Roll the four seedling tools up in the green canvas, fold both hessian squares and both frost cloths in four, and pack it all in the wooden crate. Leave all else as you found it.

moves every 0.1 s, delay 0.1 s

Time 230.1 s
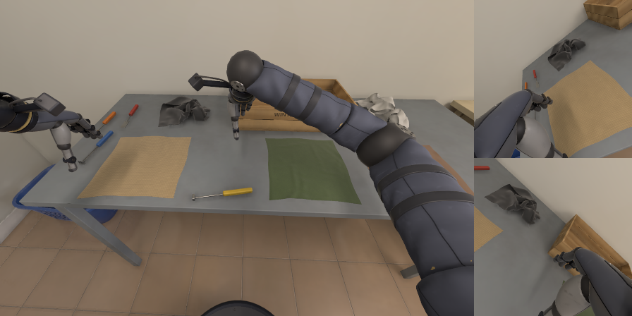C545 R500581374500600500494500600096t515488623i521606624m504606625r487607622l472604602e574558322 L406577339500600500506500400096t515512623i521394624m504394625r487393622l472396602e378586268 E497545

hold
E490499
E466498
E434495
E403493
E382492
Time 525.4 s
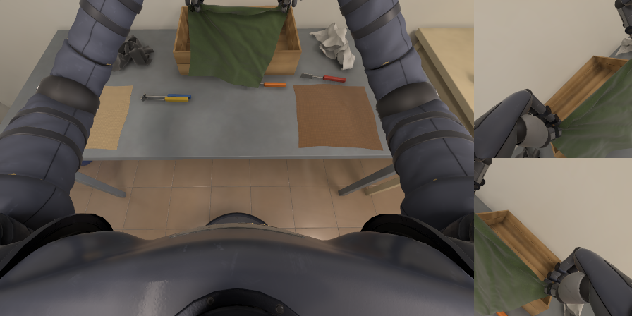C566 R532569396500597524483476596000t515541625i523551626m504548626r488547622l472549609e586573317 L475569396500597524482524405000t515460625i522448626m504450626r487453622l472451609e418571318 E500566

hold
hold
hold
hold
hold
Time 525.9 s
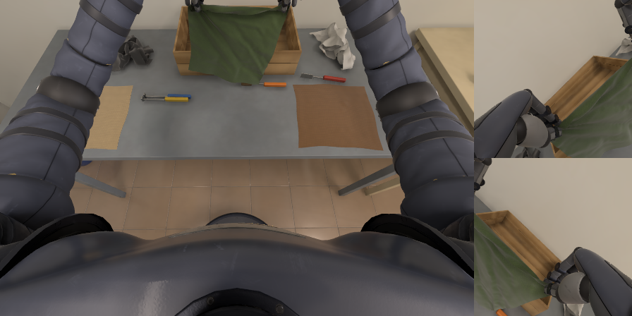C566 R532569396500597524483476596000t515541625i523551626m504548626r488547622l472549609e586573317 L475569396500597524482524405000t515460625i522448626m504450626r487453622l472451609e418571318 E500566

hold
hold
hold
hold
hold
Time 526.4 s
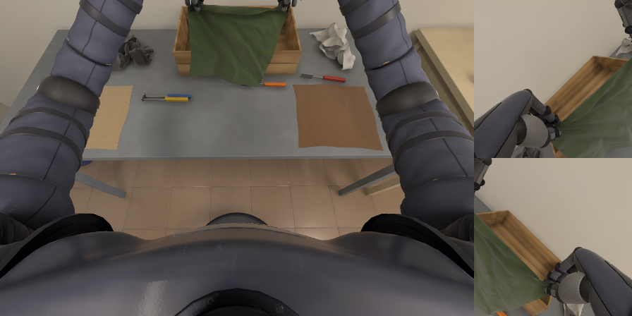C566 R532569396500597524483476596000t515541625i523551626m504548626r488547622l472549609e586573317 L475569396500597524482524405000t515460625i522448626m504450626r487453622l472451609e418571318 E500566

hold
hold
hold
hold
hold
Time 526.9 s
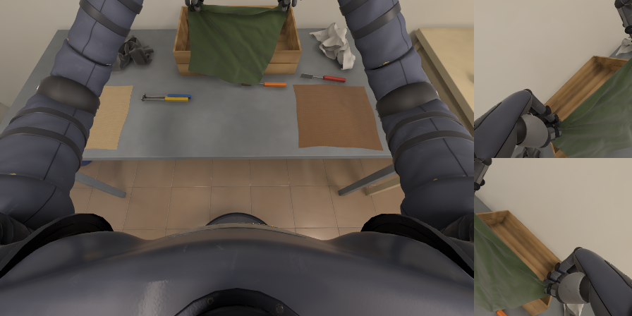C566 R532569396500597524483476596000t515541625i523551626m504548626r488547622l472549609e586573317 L475569396500597524482524405000t515460625i522448626m504450626r487453622l472451609e418571318 E500566

hold
hold
hold
hold
hold
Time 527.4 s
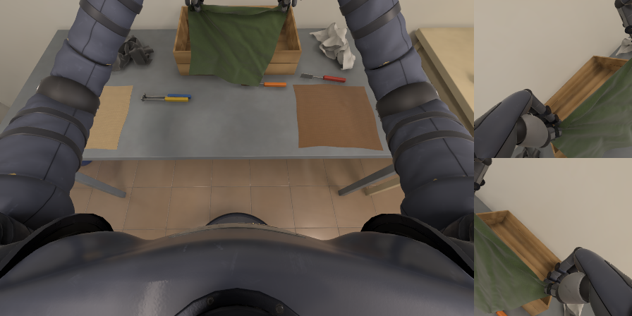C566 R532569396500597524483476596000t515541625i523551626m504548626r488547622l472549609e586573317 L475569396500597524482524405000t515460625i522448626m504450626r487453622l472451609e418571318 E500566

hold
hold
hold
L500508500
R500501499 L500517500499500500500
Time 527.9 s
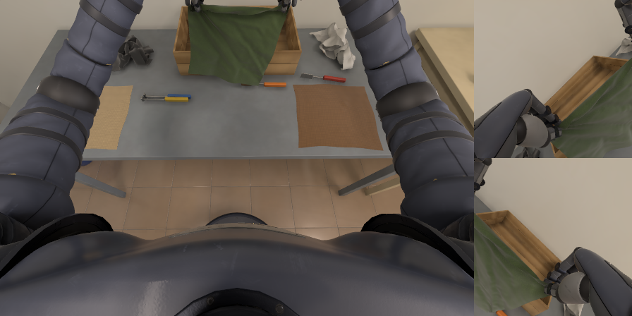C566 R532569396500597524483476596000t515541625i523551626m504548626r488547622l472549609e586573317 L475570396500597524482524405000t515460625i522448626m504450626r488453622l472451609e418572318 E500566

L499526499498500500500
R501502498 L499531498497500500500e495512493
R501503496 L499532497497500500500
R501503495 L499531496498500500500
R501504495 L499530495498500500500
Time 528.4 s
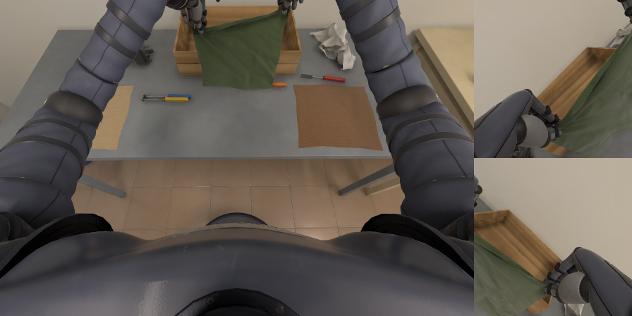C566 R532570395500597524483476596000t515541625i523551626m504548626r488547622l472549609e587574317 L475585395500598520482520404000t515460625i522448626m504450626r487453622l472451609e416578315 E500566

R501505494 L498528495497500500500
R501509490499501500500 L498527491497500501500
R501513486 L498526487498500501500
R502517482498500500500 L498525482498499500500
R502521478497500500500 L498524478497499500500
